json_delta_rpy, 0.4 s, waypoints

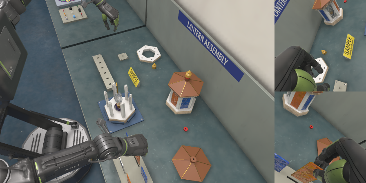R 575 -345 930, 6 2 -100, 93 35 7, 0, tips 15 41 124, 23 54 125, 6 54 125, -10 40 60, -21 40 54. L 500 339 1012, 0 0 -100, -87 50 0, 12, tips 15 -27 125, 15 -66 125, 6 -43 74, -10 -40 66, -22 -39 59. Base. Camera 547 -664 1731, 6 60 -80, 100 -10 0

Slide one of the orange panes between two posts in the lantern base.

{"right": {"position": {"x": -0.7, "y": 21.4, "z": 91.4}, "rotation": {"roll": 0.0, "pitch": 0.0, "yaw": 12.1}, "thumb": {"thumb_x": 1.2, "thumb_y": 13.2, "thumb_z": -4.7}, "index": {"index_x": -1.4, "index_y": -6.1, "index_z": -2.2}, "middle": {"middle_x": -0.9, "middle_y": -6.5, "middle_z": -3.6}, "ring": {"ring_x": 0.0, "ring_y": 1.0, "ring_z": -3.0}, "little": {"little_x": 0.0, "little_y": 1.0, "little_z": -2.0}}, "left": {"position": {"x": 0.1, "y": -0.2, "z": 0.1}, "thumb": {"thumb_x": 0.5, "thumb_y": -0.5, "thumb_z": -0.1}, "index": {"index_x": 0.0, "index_y": -0.1, "index_z": 0.2}, "middle": {"middle_x": -0.1, "middle_y": -0.2, "middle_z": 0.3}, "ring": {"ring_x": 0.0, "ring_y": 0.0, "ring_z": 0.1}, "little": {"little_x": 0.2, "little_y": 0.0, "little_z": 0.0}}, "base": {"forward": -0.1, "left": 0.1, "turn_left": 0.0}}
